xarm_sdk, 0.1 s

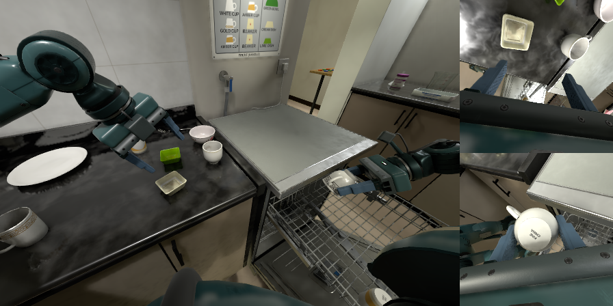R 323 -387 900, 32 77 -55, 83 -51 -24, 62. L 435 58 1012, 22 -36 -91, 54 -73 42, 91. Base. Head -14 37. Camera 114 -21 1226, 78 -19 -60, -24 -97 0
right.set_servo_cartesian([322.7, -387.1, 899.6, -156.7, -53.3, 39.4])
right.set_gripper_position(480)
left.set_servo_cartesian([435.4, 58.2, 1011.6, 154.9, 2.2, 35.8])
left.set_gripper_position(704)
base.move(0.0, 0.0, 0.0)
head.move(-14.0, 36.9)

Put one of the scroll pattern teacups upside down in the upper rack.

right.set_servo_cartesian([329.4, -428.7, 858.0, -164.6, -45.8, 43.0])
right.set_gripper_position(436)
left.set_servo_cartesian([440.0, 58.4, 994.1, 161.9, -3.0, 36.2])
base.move(-0.1, 0.0, 0.0)
head.move(-13.9, 36.9)
